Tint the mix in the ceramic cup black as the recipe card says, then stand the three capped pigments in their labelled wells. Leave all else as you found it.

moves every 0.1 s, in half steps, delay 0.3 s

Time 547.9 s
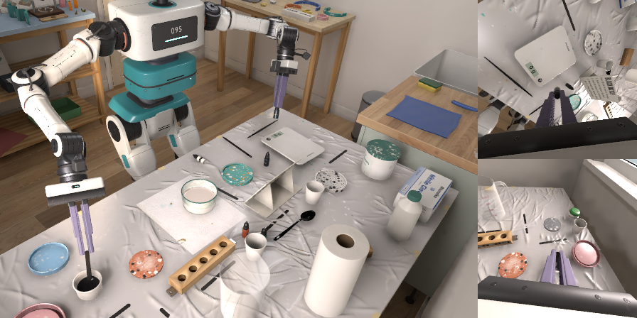C537 R419692401527572436411494455009e360637505 L548681583494590458538463415014e546639684

R495462515
R474444519
R486434520500496504500
R512442545499478522500
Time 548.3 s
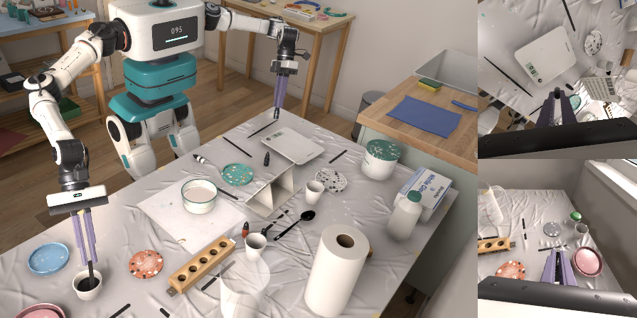C537 R426690397527572437411494455009e365636503 L548681583494590458538463415014e546639684

R534460578495460540500
R547480594495450548500
R552494597496448551500
R556502599497446549500
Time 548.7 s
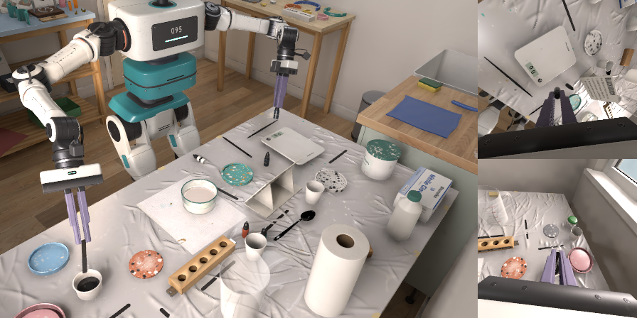C537 R426677406526574439418484445009e359631504 L548681583494590458538463415014e546639684

R557504599498444547500
R557508599499444546500
R558510598501444545500
R560512598502442543500
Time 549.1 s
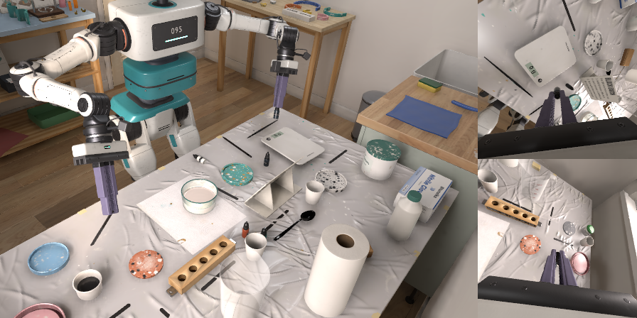C537 R437676427520581445457457421009e361630503 L548681583494591458538463415014e546639684

R559512600503442541500e549492485
R557514599503440541500
R557514597504440539500
R557516597506440538500
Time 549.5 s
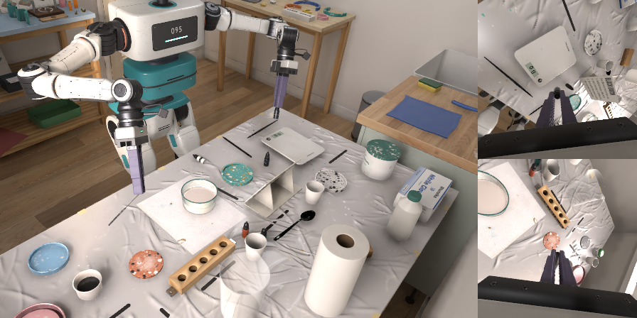C537 R450678449515586452510450414009e370630500 L548681583494591458538463415014e546639684

R557516595507440536500
R559518596508438535500
R557522597509438533500
R557524595508438530500
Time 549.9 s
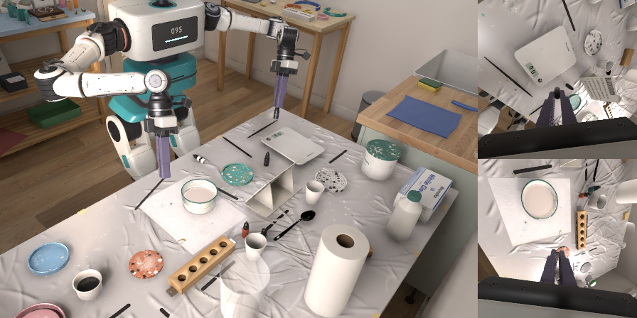C537 R463681470508591460561464429009e385629498 L548681583494591458538463415014e546639684

R555528591509438528500
R546536581511442525500
R539546564510450520500
R523558537508470512500
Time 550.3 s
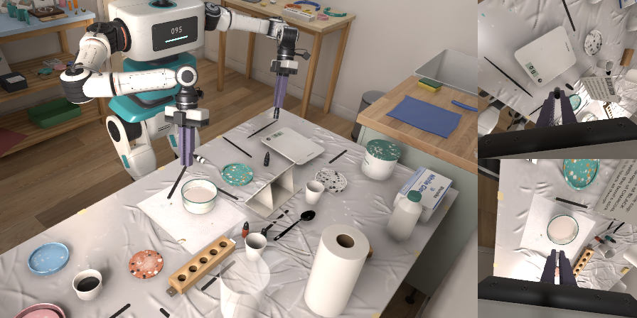C537 R476685491502595468593486466009e403629499 L548681583494591458538463415014e546639684

R506564511
R500558500
R499550497
R500540500
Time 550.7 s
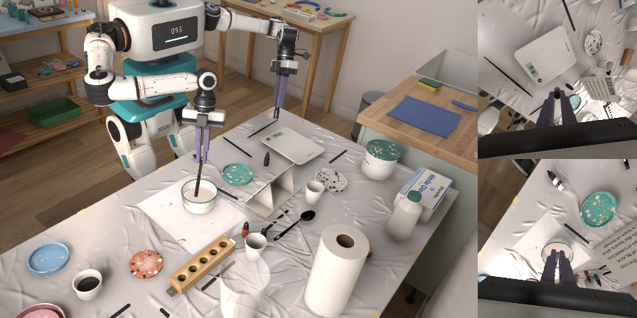C537 R482697503498597474600501495009e411634501 L548681583494590458538463415014e546639684

R500528500
R500514500
R500504500
hold
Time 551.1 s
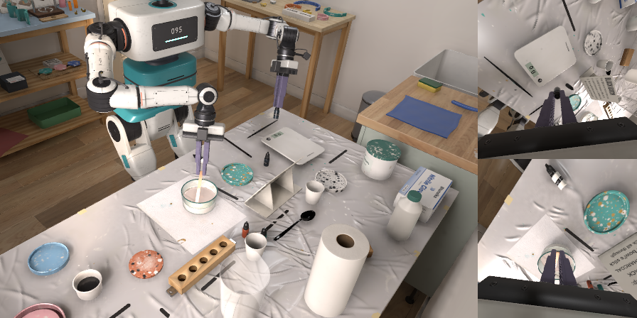C537 R482707503498597474600500495009e411638502 L548681583494590458538463415014e546639684

hold
R500504500
R500506500
hold
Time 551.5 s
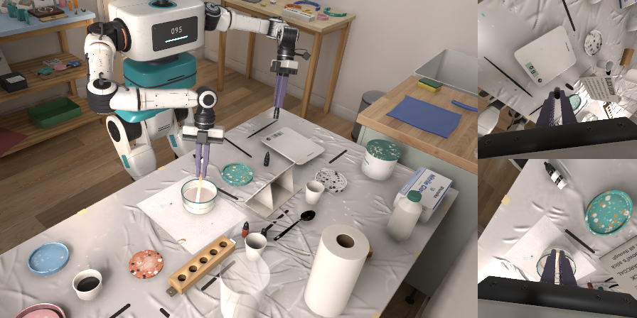C537 R482708503499597474600500495009e410638502 L548681583494590458538463415014e546639684

R500502500
hold
hold
R500500500500500500521
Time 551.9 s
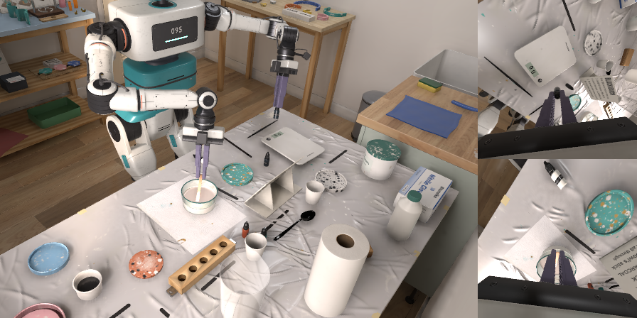C537 R482709503499597474600500495009e410639502 L548681583494590458538463415014e546639684

hold
hold
hold
hold
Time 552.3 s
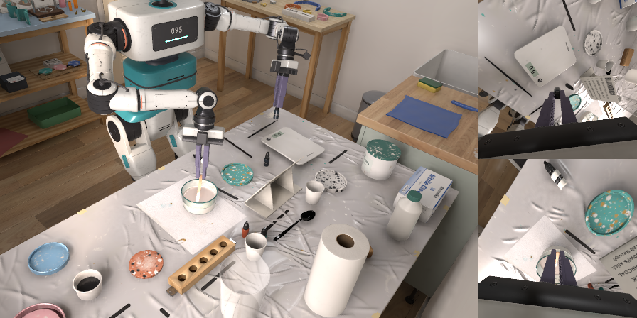C537 R482709503499597474600500495009e410639502 L548681583494590458538463415014e546639684

hold
R500498500
R501484503
R502468505
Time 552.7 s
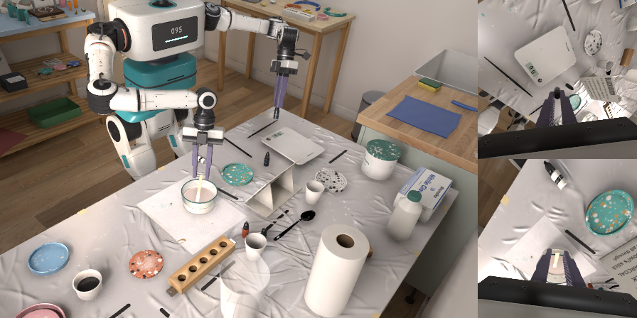C537 R482709503499597474600500495030e410639502 L548681583494590458538463415014e546639684

R500452509
R499444517500498500506
R495450529502486501500
R492464545504472502500
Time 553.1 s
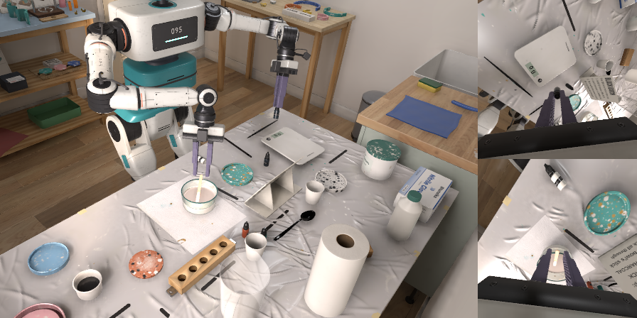C537 R482704504499597474600500495030e411636502 L548681583494590458538463415014e546639684

R483482569504462502500
R478498591502452501500
R476514599502448501500
R476528599502450501500
